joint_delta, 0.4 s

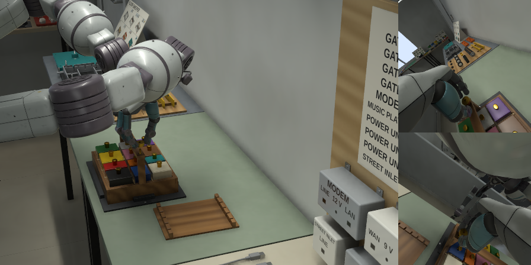R joints 136 32 -101 86 132 -110 -125, 677 -135 1041, -1 1 -100, -100 -3 1, 17, tips 22 40 153, 34 78 154, 9 76 154. L joints 149 27 -115 108 97 -107 157, 676 124 1025, 0 0 -100, -8 -100 0, 30, tips 22 -33 153, 34 -83 155, 9 -84 155. Torso joints 377. Base. Camera 364 -1605 1708, 29 87 -40, 95 -32 -2

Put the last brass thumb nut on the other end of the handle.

R497497499499498503506485t501504499i499496499m500499500 L500500500500499500500499t500501500i500500500m500499500 B500500500
